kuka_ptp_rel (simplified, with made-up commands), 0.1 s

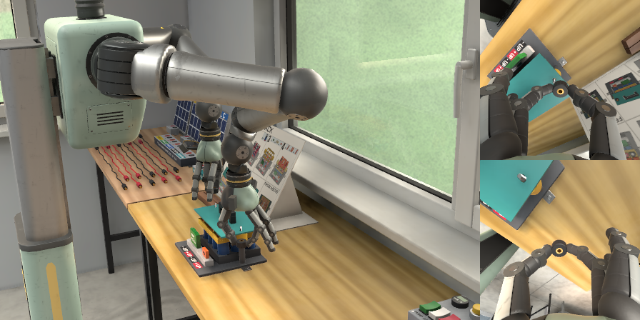R joints 82 37 -114 129 -71 -23 -139, 335 -160 123, 1 -1 -100, 74 -67 1, 20, tips 0 -21 145, 23 78 145, 0 17 146, -23 82 143. L joints 88 36 -111 125 -72 -14 44, 375 147 158, 0 0 -100, 69 72 0, 20, tips 0 20 145, 23 -80 144, 0 -17 146, -23 -80 144. Torso joints 803. Base. Camera -179 -1441 754, 36 89 -29, 92 -39 -4

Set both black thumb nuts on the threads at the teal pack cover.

R: PTP_REL {A1 1.93, A2 -4.34, A3 0.45, A4 -1.71, A5 -0.27, A6 2.50, A7 -4.18}
R: GRIP(5.1)
L: PTP_REL {A1 0.68, A2 -0.80, A3 -0.67, A4 0.24, A5 0.62, A6 -0.16, A7 2.62}
L: GRIP(4.8)
SET_torso({t1 1.0})
